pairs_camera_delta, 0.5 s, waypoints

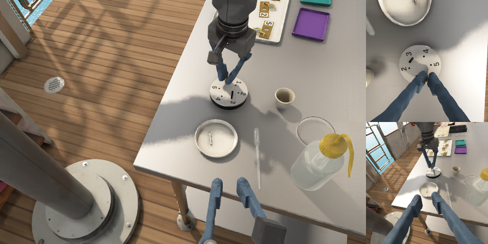R 74 107 452, 2 -49 87, 100 -4 -5, 22. L 115 -119 754, 6 51 86, -80 -49 35, 3. Camera 640, -6 -51 -86

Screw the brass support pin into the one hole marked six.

R: position x=+0 y=+0 z=+0 | L: position x=+0 y=+0 z=+0 rotation rx=+2.8 ry=+23.0 rz=+38.6 grip=-3
